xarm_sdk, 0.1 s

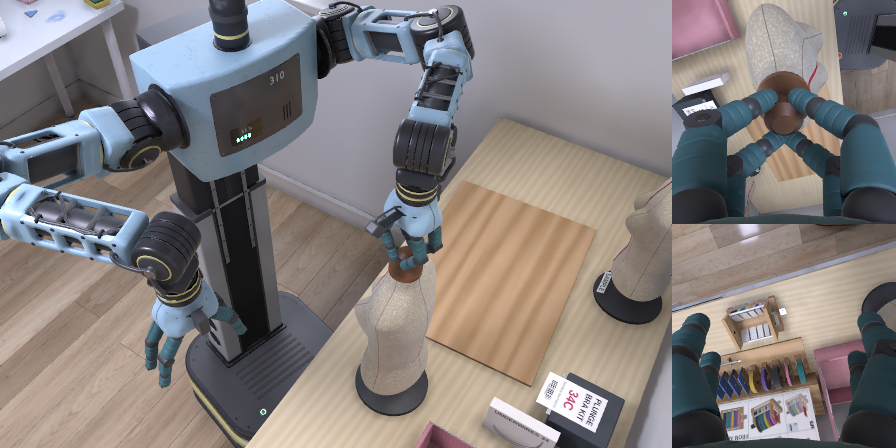R 409 -347 1185, 0 0 -100, 0 100 0, 112, tips 19 -66 131, 19 66 131, -19 66 131, -19 -66 131. L 510 -9 1216, 0 0 -100, -100 3 0, 7, tips 20 11 129, 19 -13 130, -19 -5 130, -19 6 130. Base. Camera 924 -524 1996, -51 45 -74, 66 75 0
right.set_servo_cartesian([409.1, -347.1, 1184.6, 179.9, -0.1, 179.9])
right.set_gripper_position(850)
right.move_thumb(18.6, -65.8, 131.2)
right.move_index(18.6, 65.7, 131.2)
right.move_middle(-18.6, 65.7, 131.2)
right.move_ring(-18.6, -65.7, 131.2)
left.set_servo_cartesian([509.8, -8.7, 1216.2, 179.8, -0.1, -91.8])
left.set_gripper_position(54)
left.move_thumb(19.8, 10.6, 129.1)
left.move_index(18.6, -12.6, 130.0)
left.move_middle(-18.6, -4.6, 129.8)
left.move_ring(-18.6, 5.9, 130.0)
base.move(0.0, 0.0, 0.0)

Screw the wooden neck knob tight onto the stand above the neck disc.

right.set_servo_cartesian([409.0, -346.9, 1184.7, 180.0, 0.0, 179.9])
left.set_servo_cartesian([510.8, -8.7, 1215.8, 179.7, -0.3, -131.0])
left.set_gripper_position(0)
left.move_thumb(18.4, -3.8, 122.5)
left.move_index(18.6, 12.9, 115.4)
left.move_middle(-18.6, 17.6, 115.7)
left.move_ring(-18.6, -19.6, 113.9)
base.move(-0.1, 0.0, 0.0)
